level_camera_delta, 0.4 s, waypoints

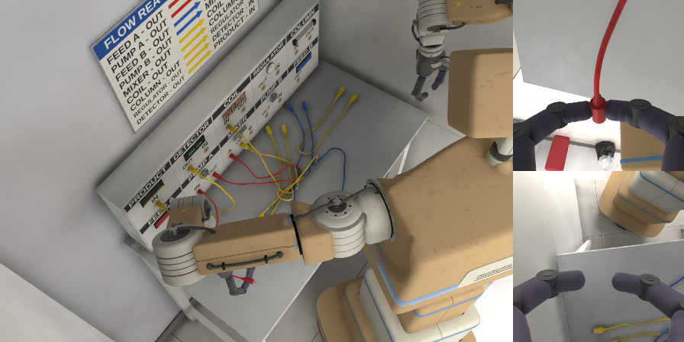R 366 1159 883, 14 98 -15, -73 0 -68, 22, tips 0 -20 130, 0 19 130. L -130 1315 430, 39 89 -23, 32 10 94, 7, tips 0 12 129, 0 -12 130. Base. Camera 1390, -7 86 50, 100 9 0

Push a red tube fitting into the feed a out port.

R500500500500500500501t500500500i500501500 L471474508491437500493t500491495i500514492 B500500500
